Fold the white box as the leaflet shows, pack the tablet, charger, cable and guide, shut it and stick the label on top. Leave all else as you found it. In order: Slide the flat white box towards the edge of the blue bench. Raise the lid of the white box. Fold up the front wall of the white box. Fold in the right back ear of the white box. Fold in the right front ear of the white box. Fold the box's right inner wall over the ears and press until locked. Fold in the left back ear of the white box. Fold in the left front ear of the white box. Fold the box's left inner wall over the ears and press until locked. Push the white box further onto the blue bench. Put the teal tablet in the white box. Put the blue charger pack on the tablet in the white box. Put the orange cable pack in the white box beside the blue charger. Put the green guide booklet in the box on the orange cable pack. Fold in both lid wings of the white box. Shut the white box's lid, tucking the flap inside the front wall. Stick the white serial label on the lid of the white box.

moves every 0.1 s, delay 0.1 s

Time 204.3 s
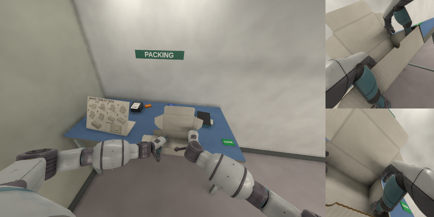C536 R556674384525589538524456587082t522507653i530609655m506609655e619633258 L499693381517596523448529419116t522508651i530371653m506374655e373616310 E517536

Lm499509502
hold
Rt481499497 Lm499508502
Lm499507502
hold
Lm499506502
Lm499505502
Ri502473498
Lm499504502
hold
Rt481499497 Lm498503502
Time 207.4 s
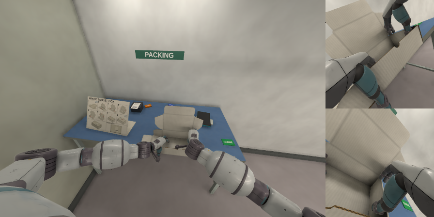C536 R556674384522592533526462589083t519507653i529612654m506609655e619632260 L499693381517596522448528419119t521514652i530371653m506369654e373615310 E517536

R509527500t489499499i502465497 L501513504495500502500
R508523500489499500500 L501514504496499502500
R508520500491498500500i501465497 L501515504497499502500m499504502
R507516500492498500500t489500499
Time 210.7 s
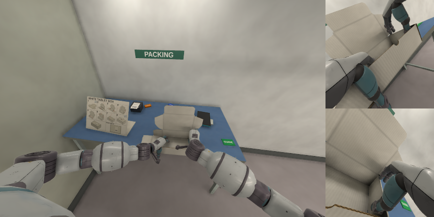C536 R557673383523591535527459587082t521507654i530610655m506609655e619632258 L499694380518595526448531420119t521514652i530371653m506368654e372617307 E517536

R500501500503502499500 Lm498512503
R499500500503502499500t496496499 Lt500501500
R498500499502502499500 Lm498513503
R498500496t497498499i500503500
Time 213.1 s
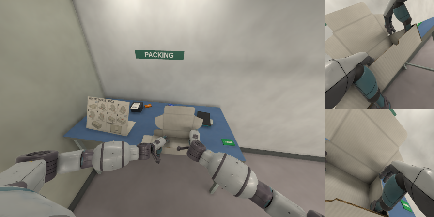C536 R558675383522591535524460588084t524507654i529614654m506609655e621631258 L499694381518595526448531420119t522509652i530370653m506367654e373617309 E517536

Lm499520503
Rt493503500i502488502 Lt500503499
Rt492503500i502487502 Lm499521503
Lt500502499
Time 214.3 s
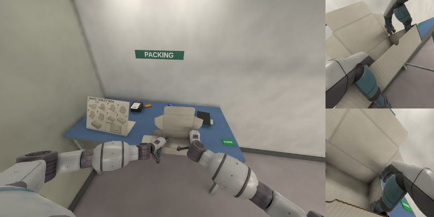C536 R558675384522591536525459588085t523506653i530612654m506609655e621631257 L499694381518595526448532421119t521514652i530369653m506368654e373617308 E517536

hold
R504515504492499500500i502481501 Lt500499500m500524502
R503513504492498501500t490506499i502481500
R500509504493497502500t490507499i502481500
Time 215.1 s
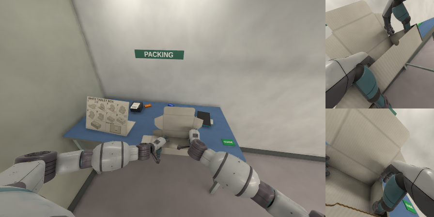C536 R555673383515593534523463590072t516509653i531595655m506609655e621630256 L499694380518595526448532421119t521513652i530370653m506370654e372617307 E517536

R499477500487495507500t499502500i499514500e513477511 Lt501499500
R501481497488496506500t501500500i498514500 Lt501498500
R502485498490498504500t504497501i499509500 Lt501497500
R500494498493499502500t506495501 Lt500496501m499521502
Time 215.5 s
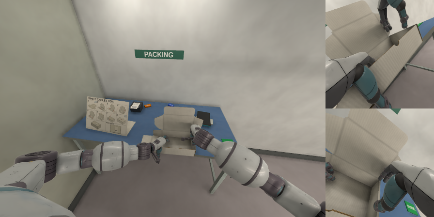C536 R554664382505598521521478595076t515512653i530607655m506609655e626623261 L499694381518595526448532421119t522512651i530370653m506371654e372617307 E517536

Rt505496500 Lt500495501
R499502501
Lm499520502
R500502501
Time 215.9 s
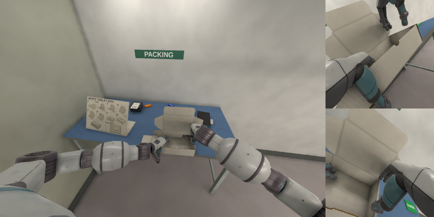C536 R554663382504598517520483596081t521507653i530609655m506609655e627621262 L499694381518595526448532421117t523508652i530370653m506371655e372617307 E517536

Lt499499500
hold
R499504500 Lm499520502
hold
Lm499519502
hold
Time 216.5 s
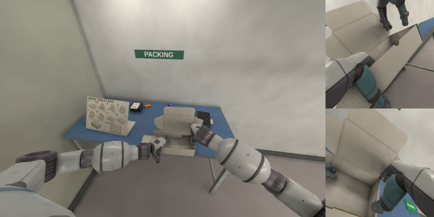C536 R554663381504598517520483596081t521507653i530609655m506609655e626621262 L499694381518595526448532421117t522508652i530370653m506371655e372617307 E517536

hold
hold
hold
hold
Lm499518502
hold
hold
hold
hold
hold
hold
Lm499517502
hold
hold
hold
hold
hold
hold
hold
Lm499517503
hold
hold
Lm499517502
hold
Lt501500500
hold
hold
hold
Lm499516502
hold
hold
Lt499500500
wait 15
Lt501500500
hold
hold
hold
hold
Lm499515502
Lt499500500
hold
hold
hold
hold
hold
hold
hold
hold
hold
hold
Lm498516502
hold
hold
Lm499516502
hold
hold
hold
hold
hold
hold
hold
hold
hold
hold
Lt501500500
hold
Lm499516503
hold
hold
hold
Lt499500500
Lt499502500
Lt499501500
Rt501498500i500502500m500502500 Lt500499500
R500502500t501494500i500505500m500506500
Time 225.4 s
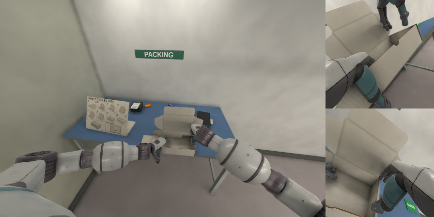C536 R554663381504598517520483596082t521507653i530609655m506609655e626621262 L499694381518595526448532421118t522509652i530370653m506369655e372617307 E517536

R500502498500499500500t500491500i500508500m500509500
R499501495t500489500i500510500m500510500
R498501492500498500500t500489500i500510500m500510500
R498502491500497500500t500490499i500507500m500511500
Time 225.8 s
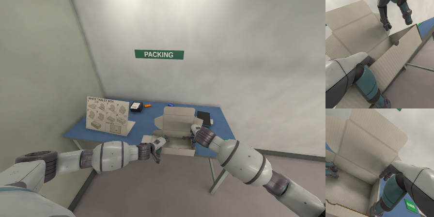C536 R554663379503598517519482597103t521496653i530620655m506620655e627621261 L499694381518595526448532421117t522507652i530370653m506370655e372617307 E517536

R498502491499497500500t500492498i500508498m500509499 Lm499516502
R498501491499498500500m500505500 L498510499t499501500
R498501490500498500500m500502500 L498507499t499504500
R498501490500497500500 L497500498t499505500
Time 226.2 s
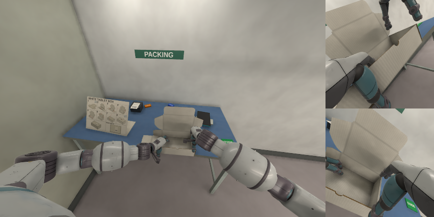C536 R553663374503598517516483597119t521486652i530625655m506630655e629621257 L499694380518595526448531420118t522508652i530370653m506369655e372617307 E517536

R497501490500497500500e507496494 L497493497
R496503489500496500500 L497485497496497502500m500514501
R494505489502495500500 L497478498497495501500t500502499m501506501
R493511491505492501500 L496471498498492501500t500501500m501490499e497490505
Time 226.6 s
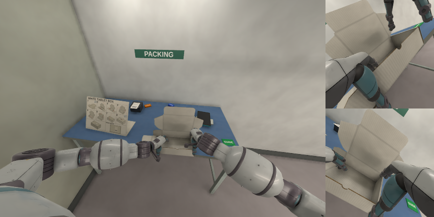C536 R551664369502598518510481598119t521486651i530625655m506630655e632620254 L497689379516596523450528418115t521513652i530370653m505385656e371614307 E517536

R490518492508489501500 L495467497499489501500m501486498e497491504
R489525493509488500500 L493465497500489501500m500488498
R490531494509490500500 L489465498500490500500m500494499
R494539497506493501500 L483467498498492499500
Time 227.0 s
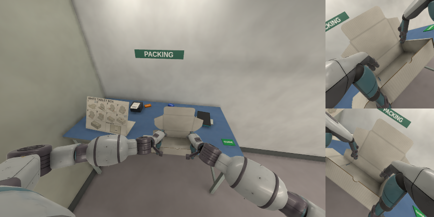C536 R547671367499595530495470595119t521486651i530625655m506630655e633622247 L494674378512596525463527411119t521514652i530370653m506371655e369611309 E517536

R497543500503496501500e493515489 L480469498496495498500
R500538506e491512497 L477469499496497497500
R501532511e489511502 L477471499495497497500
R501523513e490508505 L479474499496498497500
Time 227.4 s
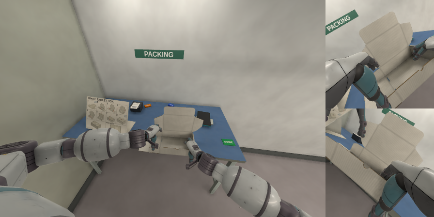C536 R546687368497594534490466594119t521486651i530625655m506630655e630628242 L486659377514597521471525408119t521514652i530370653m506370655e361602307 E517536

R501519511e491506505 L484481498496499498500
R501516507e493506502 L490489499
R500514503e495506500 L495495500
R500513500 L499501500499500500500
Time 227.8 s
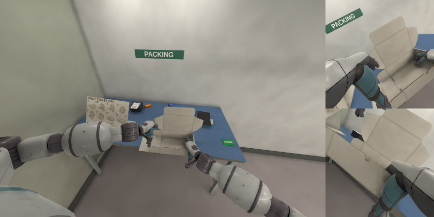C536 R547694373496594534490466594119t521486651i530625655m506630655e627631244 L480652377516597518473521406119t521514652i530370653m506370655e355593305 E517536

R500513500i500505498
R500513501 L500501501
Ri500505499
Rm501497501
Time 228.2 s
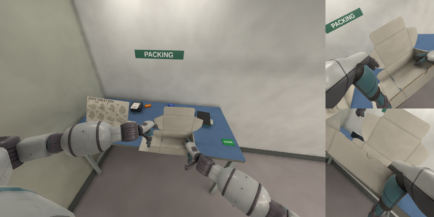C536 R546696374496593537491463592119t521486651i529628654m505633654e625634243 L480652377516597517473521406119t521514652i530370653m506370655e355593306 E517536

Ri501503499
Rm501495502
hold
Rm501494502
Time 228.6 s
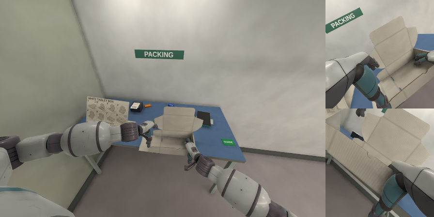C536 R546696373497593538491462592119t521486651i530632653m506634653e625634242 L480652377516597517473521406119t521514652i530370653m506370655e355593305 E517536

Ri501499500m501493502
Rm501492503
Ri500498501
Rm501491503 Lt517491503i501493498m500497500
Ri500498501 Lt554459499i503479490m500483497
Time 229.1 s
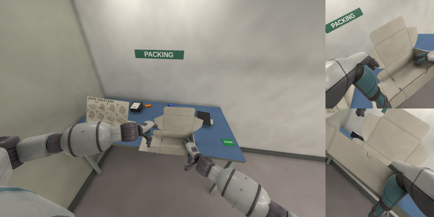C536 R546696373497592538491462592119t521486651i530631653m506633654e625634242 L480652377516597517473521406119t522514652i530370653m506370655e355593305 E517536

Ri500498501 Lt572422479i506463476m500467491
Rm501490503 Lt552397453i506466475m500456481
Ri500498501 Lt498398443m501461476
Rm501490502 Lm501479485
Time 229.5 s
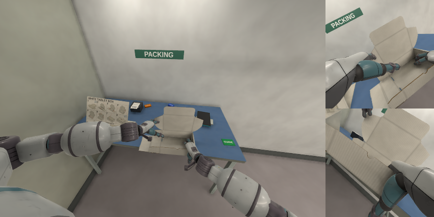C536 R546696374497592538491462592119t521486651i530630653m506632654e625634242 L480652377516597517473521406071t602421622i536331629m506328641e355593305 E517536

Rm500490502 Lt478471482i501495494m500490491
Rm500489502 Lt490495500i501501500m500503503
Lt494507510i502511510m500554526
Rm501489502 Lt488516518i502528522m500617508
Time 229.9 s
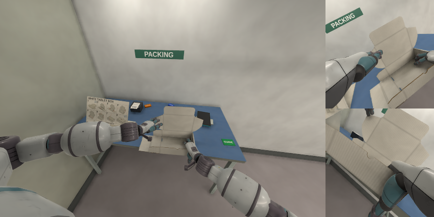C536 R546696374497592538491462592119t521486651i530629654m505632654e625634242 L480652377516597517473521406033t576376596i538327624m506318633e355593305 E517536

Lt478523518i502532522m501623450
Lt476518512m502574426
Rm501489502 Lt481512507i501511505m501519447
Lt491504501i500505502
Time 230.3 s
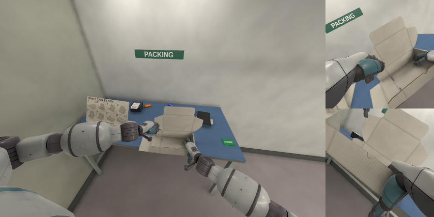C536 R546695374497592538491462592119t521486651i530629654m506631654e625634242 L480652377516597517473521406000t550399616i540360648m508451590e355593305 E517536

Ri499500500m501488502 Lt497504500m500500495
Ri499501500
hold
hold
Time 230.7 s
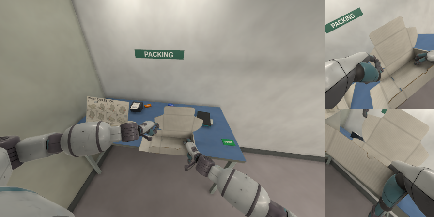C536 R546695374497592538491462592119t521486651i530629654m506631654e625634242 L480652377516597517473521406000t544403617i540364649m508450581e355593305 E517536

Lt500501500
Rm501488502
Rm501487502
Ri500502499
hold
R501511499495500500500
hold
Ri501503499
hold
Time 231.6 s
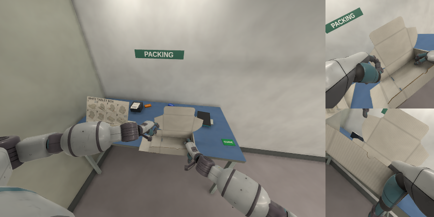C536 R546696374496592539490461592119t521486651i530629654m506631654e625634242 L480652377516597517473521406000t544404617i540364649m508450580e355593305 E517536

hold
Ri500503499m502486503
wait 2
R500510499i500501500m501486502
Ri500499500
Rm501485502
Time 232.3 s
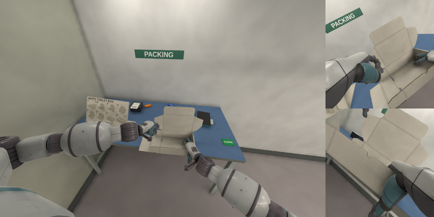C536 R546696374497592539491461592119t521486651i530631653m506631654e625634242 L480652377516597517473521406000t544404617i540364649m508450580e355593305 E517536

Ri500499500
hold
hold
Rm500485502
hold
hold
hold
Rm501485502
hold
hold
hold
Rm501484502
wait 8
Rm502484502
hold
hold
hold
hold
Rm501484502
hold
hold
hold
hold
hold
hold
Rm500483502
hold
hold
hold
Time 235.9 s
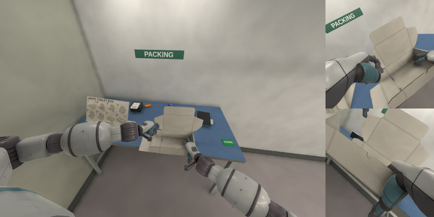C536 R546695374497592539490461592119t521486651i530630653m505630654e625634242 L480652377516597517473521406000t544404617i540364649m508450580e355593305 E517536

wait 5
Rm501483503
hold
Le501505497
Rm502483502 Le502514493
Le502520490
Le503522489
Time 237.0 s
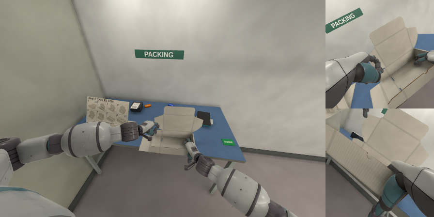C536 R546695374497592539490461592119t521486651i530630653m506630655e625634242 L480652377516597517473521406000t544404617i540364649m508450580e355596304 E517536

Le504522488
Le505523487
Le506525487
Rm501484502 Le507526486
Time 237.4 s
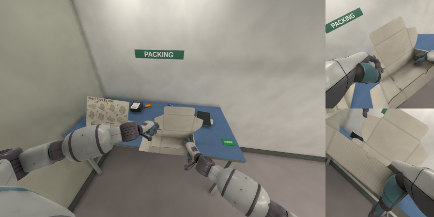C536 R547696374497592539491461592119t521486651i530630653m506630655e625634242 L480652377516597517472521406000t544404617i540364649m508450580e357605299 E517536

Le509527486
L500500502e510527485
Le512528484
Le514529484
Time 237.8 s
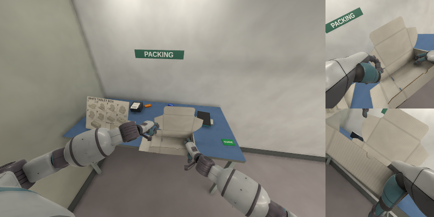C536 R546695374497592539491461592119t521486651i530630653m506630655e625634242 L480652377516597516472520406000t544404617i540364649m508450580e360616293 E517536

Rm500484502 Le516530483
Le518531482
L500500502501499500500e518528484
Le511517491
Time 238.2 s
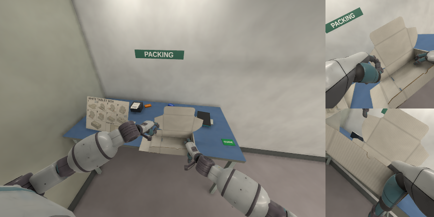C536 R547696374497592539491461592119t521486651i530630653m506630655e625634242 L480652377516597517472521406000t544404617i540364649m508450580e366629286 E517536

hold
hold
hold
Rm501484502
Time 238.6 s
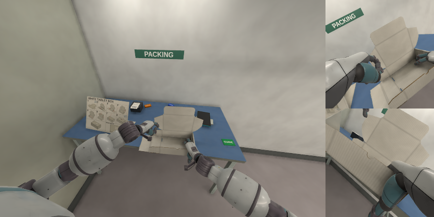C536 R546695374497592539490461592119t521486651i530630653m505630654e625634242 L480652377516597517473521406000t544404617i540364649m508450580e369633283 E517536

hold
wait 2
R501511498m502484502 L497503508
R501512498 L492504516
L489505526499500500500
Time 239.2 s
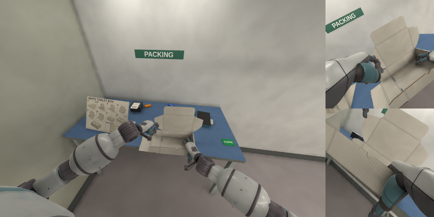C536 R546695374497592539490461592119t521486651i530630653m506631654e625634242 L479652379516597517473521406000t544404617i540364649m508450580e369633283 E517536

R500513498m501483502 L489506534
L493507537
L497507536
L494510529498502499500
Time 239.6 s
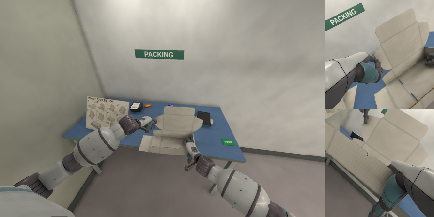C536 R547696374497592539491461591119t521486651i530630653m506631654e625635242 L475654393516597516473520406000t544404617i540364650m508450580e370631288 E517536

L488515521496504498500
L478523512493506496500
L471532505489507494500
Rm501482502 L471538506488508493500i500499500
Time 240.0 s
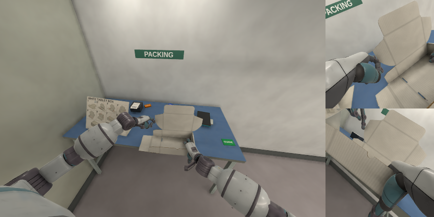C536 R546696374497592539491461591119t521486651i530630653m506631654e624635242 L469662399520598507467513407000t544404617i540364650m508450580e369627291 E517536

L477542511488508493500
Rm501481502 L490539513489506494500
L503532510492504495500
L516519501496502497500
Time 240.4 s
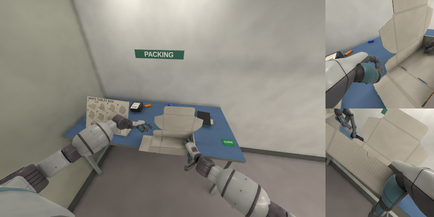C536 R547696374497592539491461591119t521486651i530630653m506631654e625635241 L462678402529595488458501409000t544404617i540363650m508450580e366623293 E517536

L522509490498501499500
L520501478499499500500
L515500468500498501500
L516500463501497501500
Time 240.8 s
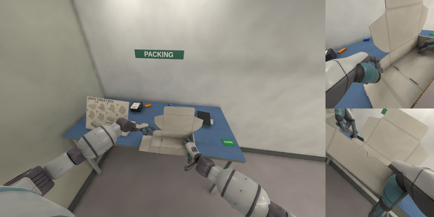C536 R546696374497592539490461591119t521486651i530630653m506631654e624635241 L469681396531594485457499410000t544404617i540363650m508450580e370627293 E517536

L521499464501497501500i500501500
Rm501481503 L529499471502498503500
L537500479504498505500
L542501490505498506500i501502501
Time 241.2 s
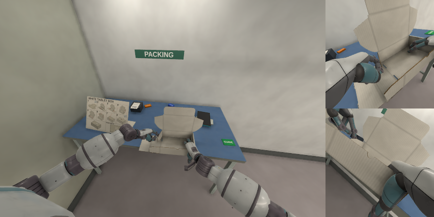C536 R547696374497592539491461591119t521486651i530630653m506631654e625635242 L479681382528595489462501408000t544404617i539363649m508450580e369631286 E517536

L542501500505498507500
L539501512505499507500i502501500
L533502519505500506500
Rm501480503 L521501516504500505500i501499499
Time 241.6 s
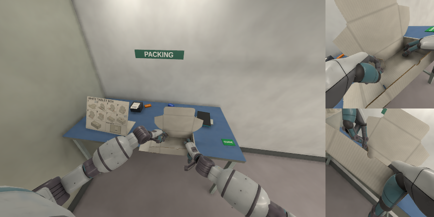C536 R546696374497592539490461591119t521486651i530630653m506631654e625635242 L495681383519598498464505407000t544404617i540366650m508450580e383641289 E517536

L508499507503500503500i501498499
L495493496503501502500
Rm501480502 L484486487503502501500
L479477483506503501500i500499500
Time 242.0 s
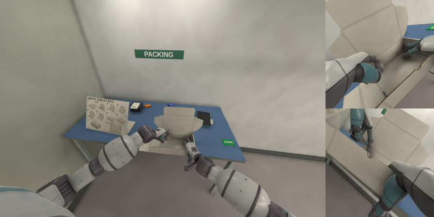C536 R546696374497592539490460591119t521486651i530630653m506631655e624635241 L497679384515599502463508407000t544404617i541365650m508450580e388643292 E517536

L476473483509505501500
L473480477510504501500i499499500
L470491471510503501500
L469501465509501500500e459482459
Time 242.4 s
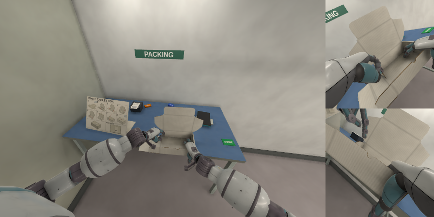C536 R546696374497592539490460591119t521486651i530630653m506630654e625635241 L486669375514598515458520411000t544404617i541364649m508450580e373636284 E517536

L468506463508499499500e458476458
L469512462507499499500e464478456
L472516463506498500500e474486451
R501513498 L480523466504496500500e489500451
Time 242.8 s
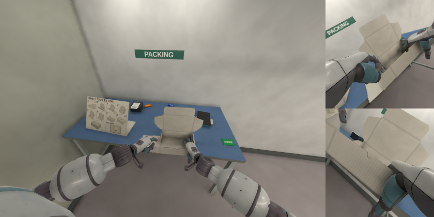C536 R547696374497592539490461591119t521486651i530630653m506630654e625635242 L473671360515595527459531414000t544404617i540364649m508450580e356627266 E517536

L487528472502495501500
L493529488499495501500
L497520508498497502500
L503508526495500503500
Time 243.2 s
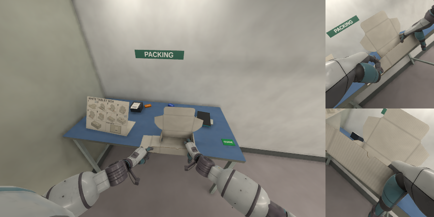C536 R547696374497592539490461591119t521486651i530630653m506631654e625635242 L467682351513594530464533413000t544404617i540364649m508450580e354630249 E517536

L508500537491503504500
L516494540489504504500e517503556
L526492535487505505500e532517548
Rm500480502 L535491523487506506500e540521545
